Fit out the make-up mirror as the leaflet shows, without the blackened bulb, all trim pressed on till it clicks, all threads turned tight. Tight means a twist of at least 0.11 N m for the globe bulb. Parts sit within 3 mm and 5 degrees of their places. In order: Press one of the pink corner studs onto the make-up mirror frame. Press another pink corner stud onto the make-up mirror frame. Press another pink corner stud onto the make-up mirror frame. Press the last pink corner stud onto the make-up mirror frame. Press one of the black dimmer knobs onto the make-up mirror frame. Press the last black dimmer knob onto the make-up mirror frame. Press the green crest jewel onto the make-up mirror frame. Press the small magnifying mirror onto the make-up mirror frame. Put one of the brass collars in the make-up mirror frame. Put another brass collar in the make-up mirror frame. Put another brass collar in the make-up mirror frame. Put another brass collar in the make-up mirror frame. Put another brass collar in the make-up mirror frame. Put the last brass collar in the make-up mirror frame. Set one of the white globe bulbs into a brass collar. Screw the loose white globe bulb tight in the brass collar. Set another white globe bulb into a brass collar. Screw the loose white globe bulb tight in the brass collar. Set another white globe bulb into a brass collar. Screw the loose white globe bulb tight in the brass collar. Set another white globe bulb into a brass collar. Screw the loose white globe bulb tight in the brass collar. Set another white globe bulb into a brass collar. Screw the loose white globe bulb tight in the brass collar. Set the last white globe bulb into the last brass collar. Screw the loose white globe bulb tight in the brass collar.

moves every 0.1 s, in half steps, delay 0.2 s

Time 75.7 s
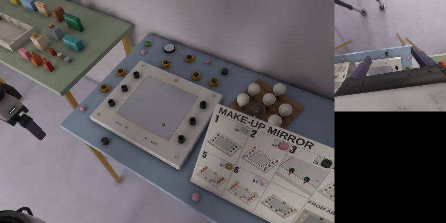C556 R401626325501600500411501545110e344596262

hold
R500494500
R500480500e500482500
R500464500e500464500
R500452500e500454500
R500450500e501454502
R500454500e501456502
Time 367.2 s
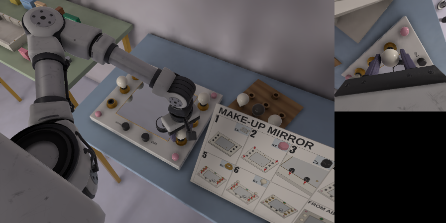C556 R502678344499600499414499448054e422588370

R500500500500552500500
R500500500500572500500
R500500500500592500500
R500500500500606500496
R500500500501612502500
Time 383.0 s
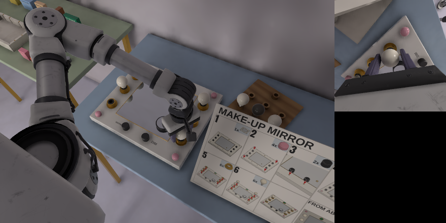C556 R502679344499600499414499449053e422588371

R500500500500552500500
R500500500500572500500
R500500500500592500500
R500500500500606500496
R500500500500614500500
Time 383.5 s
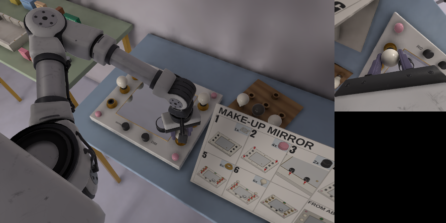C556 R502679344499600500400499490043e422588371

R500500500500614500500
R500500500500614500500
R500500500501614502500
R500500500501614502500
R500500500500608500500
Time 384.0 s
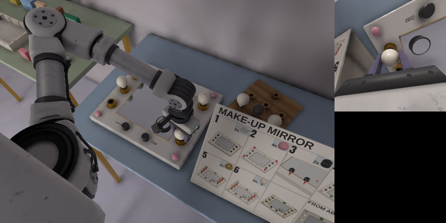C556 R502679344500600500440500580043e422588371

R500500500500578500500e500508500
R500500500500544500500
R500500500500518500500
hold
hold
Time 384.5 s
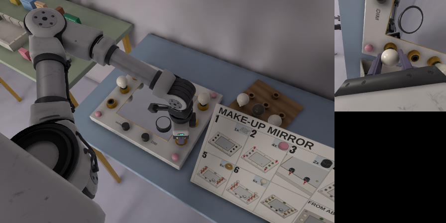C556 R502679344500600500506500600043e422589371

R500500500500498500510
R500500500500496500500
R500500500500484500500
R500500500500470500500
R500500500500448500500
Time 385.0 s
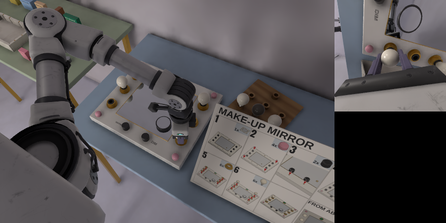C556 R502679344500600500502500600052e422589371

R500500500500428500500
R500500500500408500500
R500500500500394500500
R500500500500386500500
R500500500500386500500
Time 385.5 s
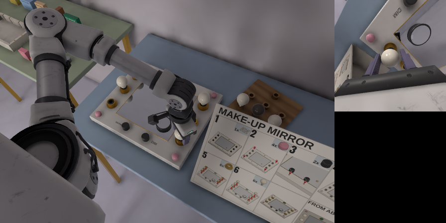C556 R502679344499600500445500584053e422589371

R500500500500386500500
R500500500500386500500
R500500500502386499500
R500500500502392499500
R500500500499416498500
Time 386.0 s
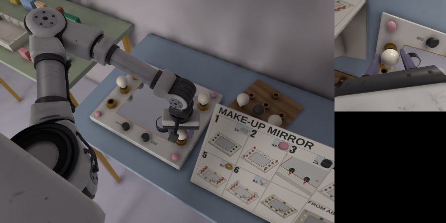C556 R502679344499600500401499484053e422588371

R500500500499446498500e493510500
R500500500500474500500
hold
hold
R500500500500502500487
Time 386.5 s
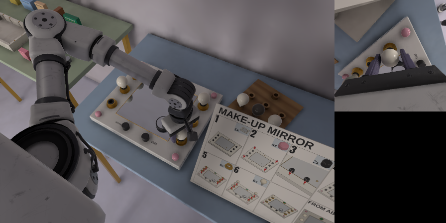C556 R502679344499600499418499443053e422589371

R500500500500506500500
R500500500500516500500
R500500500500530500500
R500500500500552500500
R500500500500572500500
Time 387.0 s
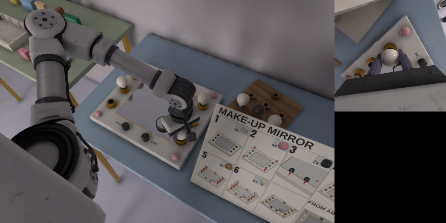C556 R502679344500600500412499453044e422589371

R500500500500592500496
R500500500500606500500
R500502500500612500500
R500502500501614502500
R500502500501614502500
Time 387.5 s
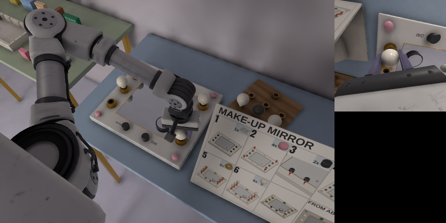C556 R502679344500600500406500535043e422589371

R500502500501614502500
R500502500501614502500
R500500500501610502500
R500500500501588502500
R500500500501560502500
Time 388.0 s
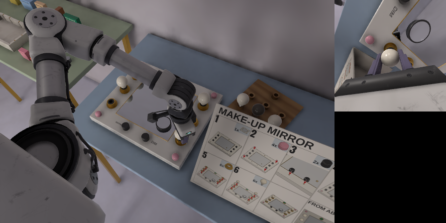C556 R502679344500600500482500598043e422588371

R500500500502530499500
R500500500502510499500
hold
hold
R500500500500500500510
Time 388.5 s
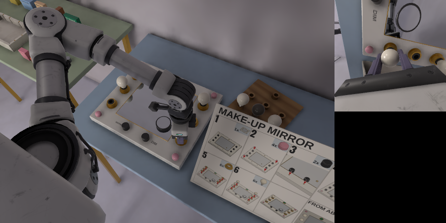C556 R502680344500600500510500600043e422588371

R500500500500496500500
R500500500500484500500
R500500500500470500500
R500500500500448500500
R500500500500428500500
R500500500500408500500
R500500500500394500500e497508502
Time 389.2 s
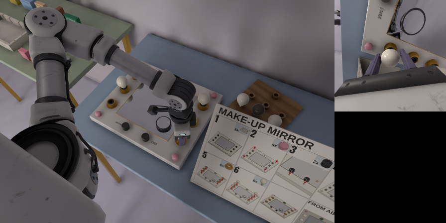C556 R502680344500600500481500598053e422588371

R500500500500388500500
R500500500500386500500
R500500500500386500500
R500500500500386500500
R500500500500386500500
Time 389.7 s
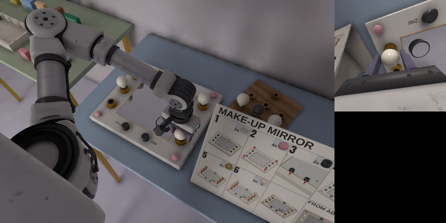C556 R502680344499600500408499539053e422589371

R500500500501390497500
R500500500501420497500
R500500500500454500500
R500500500498480501500
hold
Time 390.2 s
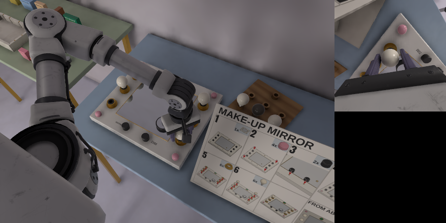C556 R502679344500600500411500454053e422589371

hold
hold
R500500500500502500487
R500500500500504500500
R500500500500516500500
R500502500500530500500
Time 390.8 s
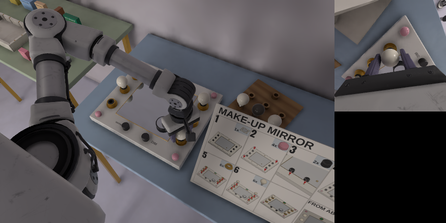C556 R502680344500600499413499450053e422589371

R500502500500552500500
R500502500500572500500
R500502500500592500496
R500502500500606500500
R500502500502614499500
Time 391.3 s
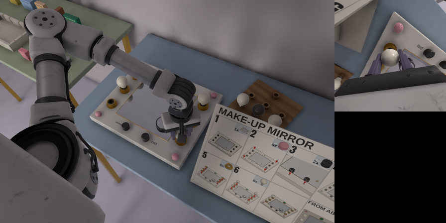C556 R502680344499600499401499484044e422589371

R500502500502612499500
R500502500501604502500
R500502500501590502500
R500500500500556500500
R500500500500524500500
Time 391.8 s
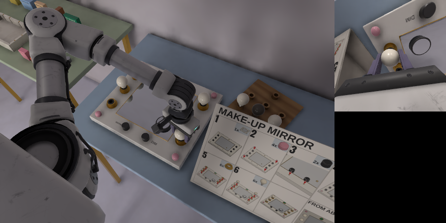C556 R502680344499600500431499572045e422588371

hold
hold
R500500500500502500517
hold
hold
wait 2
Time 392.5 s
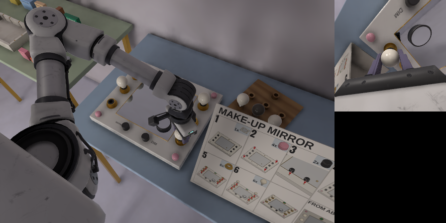C556 R502680344499600500451499587044e423588371

R500500500500500500500
R500498500
R500488500
R500474500500498500500
R499452503500482500500
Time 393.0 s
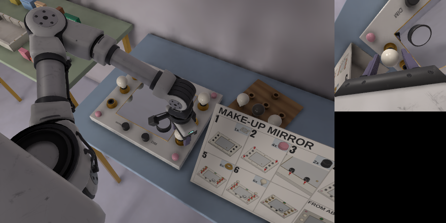C556 R502679344499600500451499587061e422587370

R501438509500464500500
R506444541500456500500
R513460574500456500500
R517476595500454500500
R521488602500454500500
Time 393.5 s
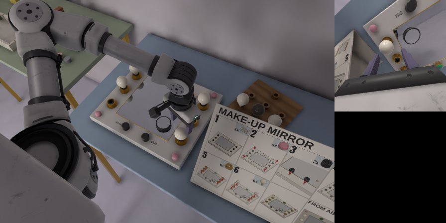C556 R502667350499600501431499572061e419581368

R523494606500456500500
R524496607500456500500
R526496606500456500500
R530496606502456499500
R535498603502456499500
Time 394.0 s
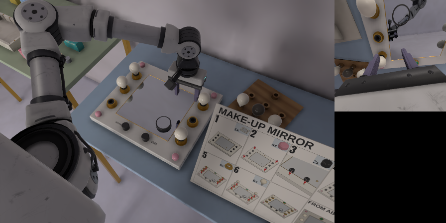C556 R509664380499600499406499534061e423583369

R540498602502456499500
R547500598502454499500
R555502593502454499500
R568504583502456499500
R581506570502456499500
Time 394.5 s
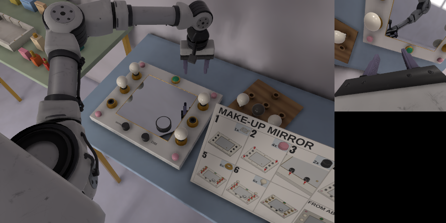C556 R520664406499600499400499493061e438588373

R594510538502456499500
R603512507502456499500
R603512472503456501500
R595510448502456499500
R586510430502456499500
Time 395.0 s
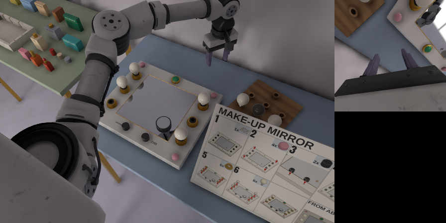C556 R541666415500600499409499458061e460594373

R579512423500454500500
R572510415500456500500
R566510412500456500500
R562508410499456498500
R560508407499454498500
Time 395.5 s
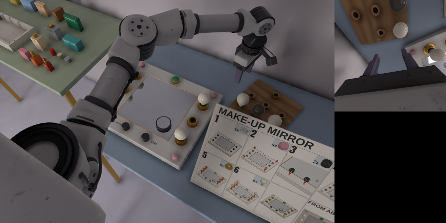C556 R564669394499600499437499423061e479595368

R557508406500454500500
R554508405500456500500
R549508411500456500500
R543508417499456498500
R534508434499460498500e535490476
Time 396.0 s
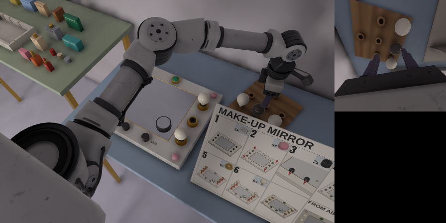C556 R577671371500600499469499405061e488594363

R526508451500466500500
R516506469500478500500
R510504482499488498500
R503502493
R501500497500500500500
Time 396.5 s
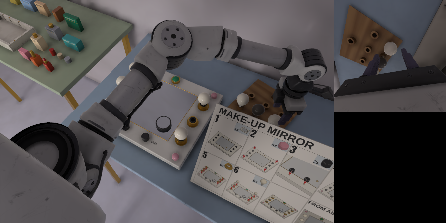C556 R585673358500600499498499400061e497592357

hold
hold
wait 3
R498512501
R494524501
R494540501
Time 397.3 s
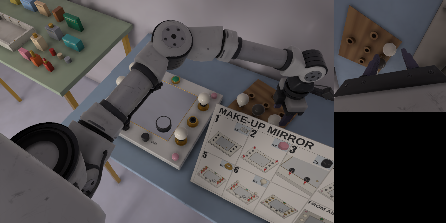C556 R585673357501600499499499400061e497592357

R498548501
R501548502
R500538500
R500526500
R500516500
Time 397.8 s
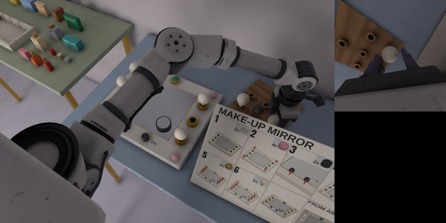C556 R584684357500600499499499400061e498597358

hold
hold
hold
R501500502500500500480
hold
R500500500
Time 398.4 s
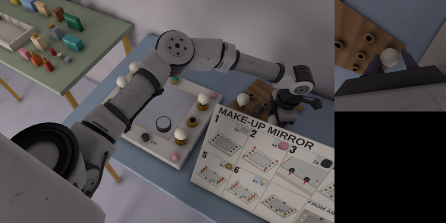C556 R584687357500600499499499400061e498599358

hold
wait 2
R500498500500500500496
R500488500
R500474500500494500500
R500452500500470500500
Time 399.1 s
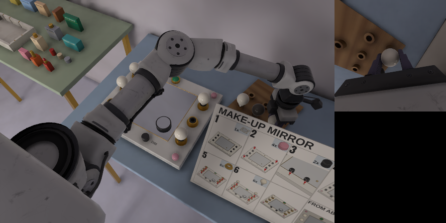C556 R584686358500600499499499400043e498599358

R499434498500442500500
R494416499500428500500
R484410501498426501500
R454426502498426501500
R422452503498426501500e428440524
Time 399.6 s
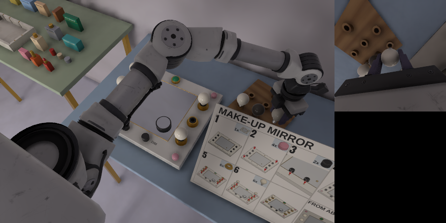C556 R583670358501600500540500408043e495587357

R402474504500424500500e407466539
R397486505500424500500e397498547
R395496506498426501500e396520548
R395498506498426501500e397514538
R394500504498426501500e397508528
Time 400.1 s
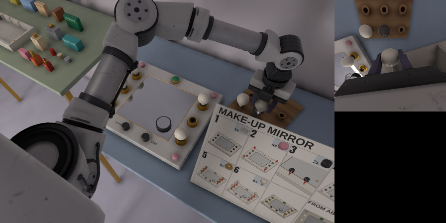C556 R564660358501600501586499448043e476579364

R394502504498426501500e397504519
R393506505498424501500e396512515
R395510506500424500500e398514509
R402516504500426500500e410504499
R413522504498428501500
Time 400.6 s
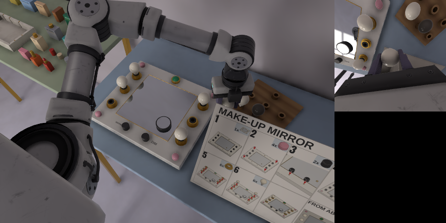C556 R534660359501600500598499521043e443582372

R438530503498434501500
R463534502500444500500
R482528502500462500500
R491518501500480500500
hold
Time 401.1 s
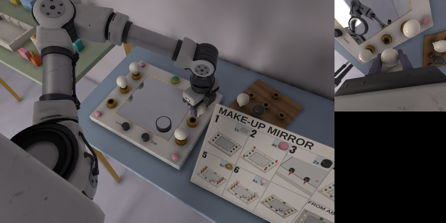C556 R517667360500600501570499572043e431581370

hold
R500500500
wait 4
R497504502
R491508505
R488512507
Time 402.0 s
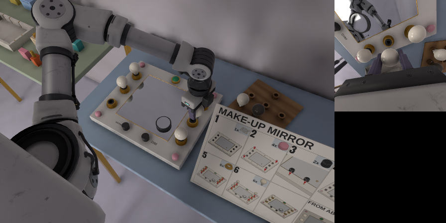C556 R516669360500600501566499575043e431581370

R486516508
R490516506
R493514504
R497512502
R500510500
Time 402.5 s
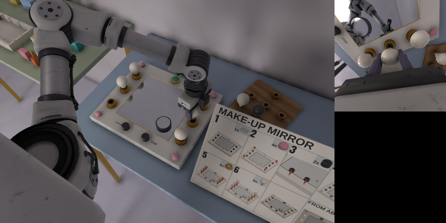C556 R513672362500600501566499575043e429583370

hold
R500502500
hold
hold
hold
R500504500
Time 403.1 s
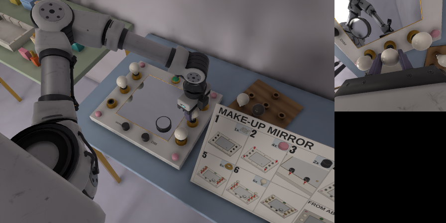C556 R513674362500600501566499575043e429584371

R500506500
R500508500
R500508500
R500510500
R500510500
R500508500
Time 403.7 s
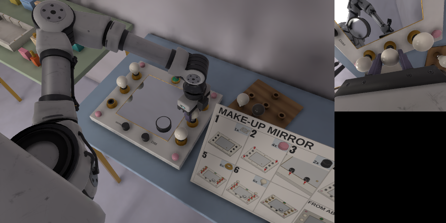C556 R513676362501600501566499575043e429585371

R500508500
hold
R500500500
hold
hold
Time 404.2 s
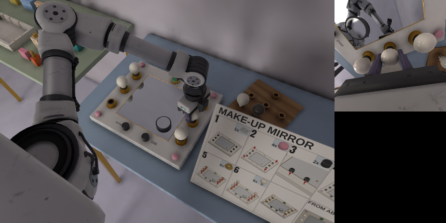C556 R513677362500600501566499575043e429586371

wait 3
R500500500500518500500
R500500500500542500500
R500500500501574502500
R502500499501600502500
R502500499500612500500
R502500499498614501500
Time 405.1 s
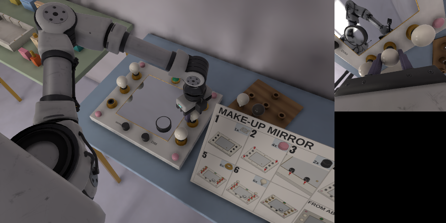C556 R513678362500600501585499552043e429586372

R502500499501614502500
R502500499501614502500
R502500499501614502500
R502500499500614500500
R502500499500614500500
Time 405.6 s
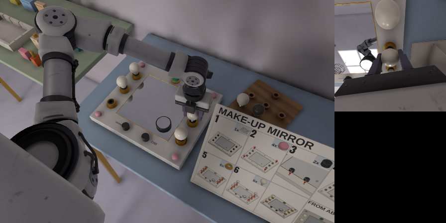C556 R513678362501600500583499445043e428590372

R503502498501614502500
R503502498501614502500
R503502498500608500500
R503500498500572500500
R503500498500532500500
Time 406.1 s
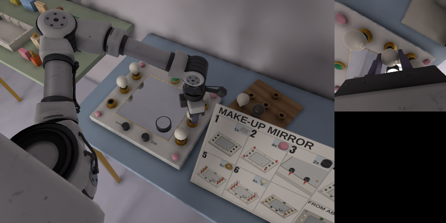C556 R513678362500600500505500400043e428591373

hold
hold
R500500500500500500500
hold
hold
hold
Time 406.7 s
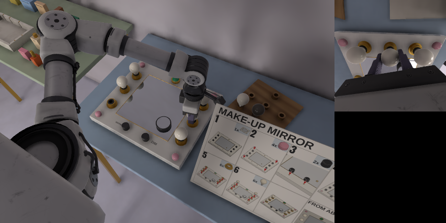C556 R513678362500600500471500404043e427592373

R503500498500498500510
R502500496499494498500
R502500496499484498500
R503500498500470500500
R500500500500448500500
R500502500500428500500
R500500500500408500500
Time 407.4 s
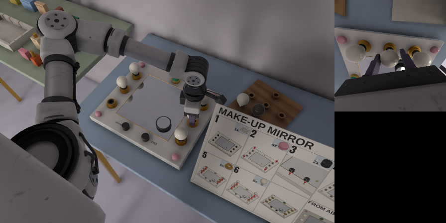C556 R513678361500600499483499401053e428592373

R500500500500394500500
R500500500499388498500
R500500500499386498500
R500500500500386500500
R500500500500386500500
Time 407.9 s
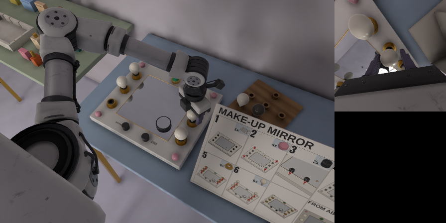C556 R513678361501600500562499422053e428590372

R500500500500386500500
R500500500500386500500
R500500500500388500500e504496500
R500500500500396500500
R500500500500434500500
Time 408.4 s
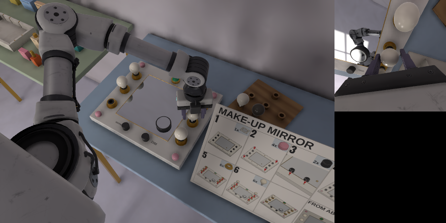C556 R513678361500600500599500514053e430586372

hold
R500500500500496500500
hold
hold
R498500501500502500487
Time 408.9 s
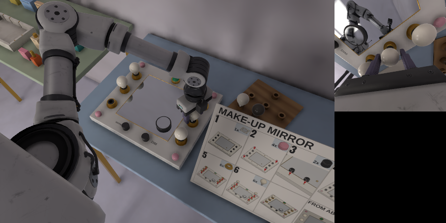C556 R513678361500600500580500560053e430586372

R498500501500504500500
R500500500500516500500
R501500502500530500500
R500500500500552500500
R500500500500572500500
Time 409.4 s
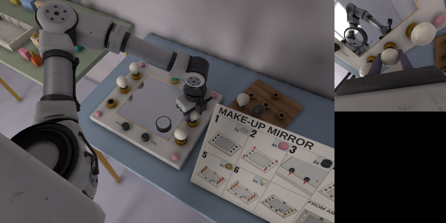C556 R513678362500600500586500550043e430586372

R500500500500592500496
R500500500500606500500
R500500500500614500500
R501500502500614500500
R503500501500614500500
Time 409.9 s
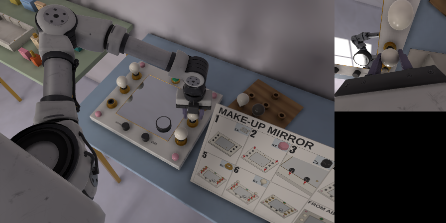C556 R513678362501600500595499469043e428588372

R503500501500614500500
R503500501500614500500
R503500501502614499500
R503500501502614499500
R503500498502608499500
